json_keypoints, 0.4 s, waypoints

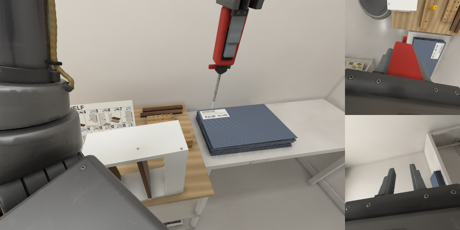R 251 -611 319, 99 -15 0, 0 0 -100, 32. L 458 164 593, 1 -1 -100, 78 63 0, 42. Base. Head 38 42. Camera 118 49 696, 58 46 -67, 61 -79 0
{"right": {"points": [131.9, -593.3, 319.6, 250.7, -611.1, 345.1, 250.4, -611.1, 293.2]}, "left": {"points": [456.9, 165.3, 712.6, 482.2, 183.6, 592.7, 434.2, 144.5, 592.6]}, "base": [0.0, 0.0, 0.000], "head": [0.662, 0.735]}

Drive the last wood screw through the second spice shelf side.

{"right": {"points": [132.0, -591.5, 320.8, 250.7, -609.3, 346.6, 250.6, -609.4, 294.6]}, "left": {"points": [453.6, 168.9, 714.1, 475.4, 183.7, 594.2, 435.0, 150.8, 594.1]}, "base": [-28.1, -2.2, 0.164]}
